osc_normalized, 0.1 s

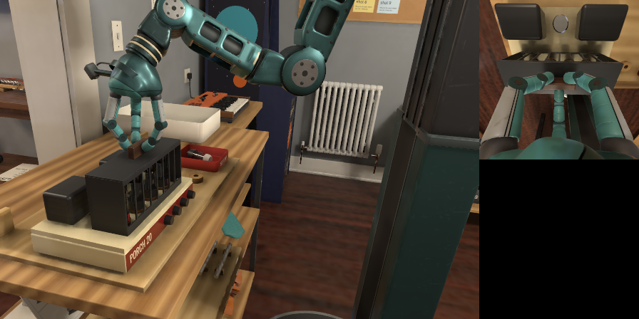R 466 165 1002, 7 2 -100, -55 -84 -5, 22, tips 0 -19 153, 15 9 152, -19 11 153. Base. Camera 162 743 1223, 16 -92 -37, -98 -19 5

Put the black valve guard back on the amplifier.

[-0.024, -0.019, 0.047, 0.007, -0.045, 0.001, 0.47, 0.000, 0.080, 0.004, -0.071, -0.039, 0.004, 0.045, -0.026, 0.000, 0.000, 0.000, 0.000]
